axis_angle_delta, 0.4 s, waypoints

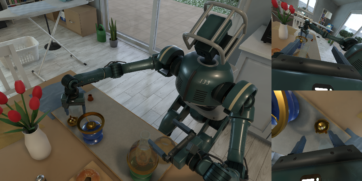R 596 -369 87, 1 -1 -100, 83 -56 2, 78. L 485 139 331, -3 -100 -7, -98 2 17, 110. Base. Camera 857 386 880, -52 -56 -64, -76 65 4

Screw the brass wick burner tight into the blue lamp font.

right position: 1.9 -0.1 -0.8; rotation: -0.06 0.00 1.00 7.1
left position: 0.0 0.0 0.0
